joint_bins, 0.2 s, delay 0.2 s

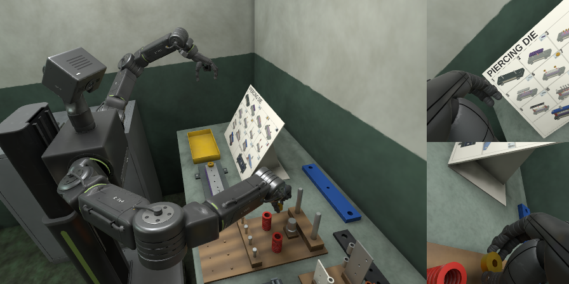R joints 103 52 -113 86 111 -41 -37, 611 -240 70, 18 -11 -98, 52 85 0, 19, tips 12 23 104, 21 55 105, 5 55 105, -8 35 48, -18 34 44. L joints 151 62 -121 99 -81 79 -148, 500 328 335, 0 0 -100, -100 0 0, 65, tips 13 0 104, 20 -78 105, 5 -78 105, -8 -34 56, -18 -33 50. Torso joints 610. Base. Camera 357 -743 680, 11 83 -54, 98 -19 -9

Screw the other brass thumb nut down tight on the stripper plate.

125 131 137 138 138 117 105 12 128 129 127 128 128 128 128 128 128 128 129 127 128 129 128 128 128 128 128 128 128 128 206 128 128 128 128 128 128 128 128 128 128 128 128 128 128 128 128 128 128 128
